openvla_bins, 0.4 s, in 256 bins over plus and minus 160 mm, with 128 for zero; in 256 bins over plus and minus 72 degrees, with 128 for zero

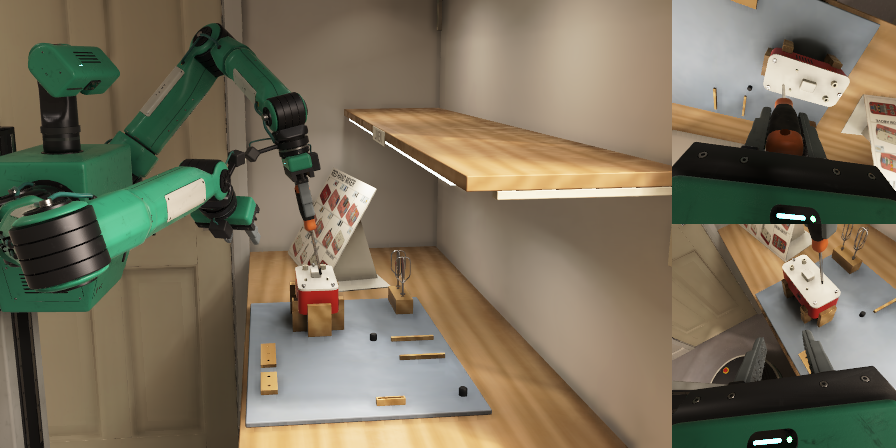R -182 24 1437, 20 47 86, 96 6 -26, 46. L -61 -32 1578, 21 95 25, -20 -21 96, 33. Base. Camera 577, -1 -98 -21

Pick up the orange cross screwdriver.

128 128 128 128 128 128 107 131 128 114 119 58 126 53 128 128 128
